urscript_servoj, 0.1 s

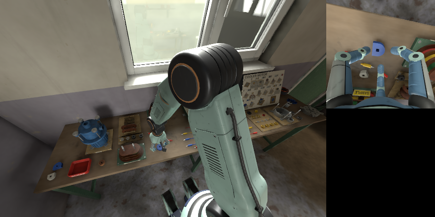R joints -9 21 126 -5 22 -44, 352 63 767, 1 0 -100, 53 85 1, 55, tips 0 -36 147, 30 18 147, -31 18 147. Torso joints 177. Base. Head -26 46. Camera 51 175 1428, 63 -30 -72, -44 -90 0
servoj([-0.1617, 0.3585, 2.2046, -0.0800, 0.3846, -0.7744])
rq_move(157)
set_thumb([0.000, -0.036, 0.147])
set_index([0.030, 0.018, 0.147])
set_middle([-0.031, 0.018, 0.147])
set_torso([0.177])
set_base([0.000, 0.000, 0.0000])
set_head([-0.4512, 0.7999])

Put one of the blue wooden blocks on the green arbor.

servoj([-0.1569, 0.3701, 2.2075, -0.0804, 0.3704, -0.7794])
set_thumb([0.000, -0.036, 0.146])
set_index([0.030, 0.017, 0.147])
set_middle([-0.030, 0.018, 0.147])
set_base([0.000, 0.000, -0.0002])
